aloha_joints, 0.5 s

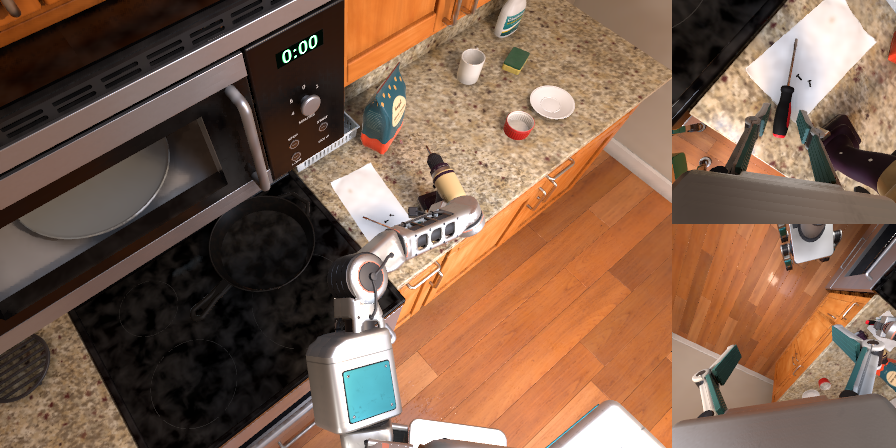R joints 165 17 -142 56 -101 164 127, 453 -289 530, 0 0 -100, 0 100 0, 144. L joints 114 15 -124 77 -115 94 103, 687 223 55, 25 36 -90, 94 -32 14, 47. Torso joints 277. Camera 58 347 1276, 46 7 -89, 13 -99 -1
[1.986, 0.264, -2.163, 1.349, -2.013, 1.634, 1.797, 0.33, 2.884, 0.300, -2.479, 0.972, -1.767, 2.860, 2.217, 1.00, 0.277]

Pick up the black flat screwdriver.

[1.928, 0.274, -2.172, 1.323, -2.039, 1.584, 1.814, 0.33, 2.884, 0.300, -2.479, 0.973, -1.767, 2.860, 2.217, 1.00, 0.277]
